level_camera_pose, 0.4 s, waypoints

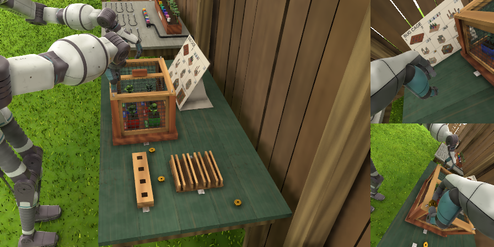R -269 650 1155, 0 100 0, -16 0 99, 10, tips 24 35 133, 26 77 135, 9 54 81. L -286 765 1729, 1 100 0, -98 1 -20, 34, tips 21 -31 153, 34 -85 155, 9 -85 155. Base. Camera 939, 2 58 82, 100 -3 0
R433663539500600500484500599010t500500500i500500500m500500500 L429691682501600500402501480034t500500500i500500500m500500500 B500500500

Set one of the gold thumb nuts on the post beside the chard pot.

R432662542499600501481499598000t500502499i500496499
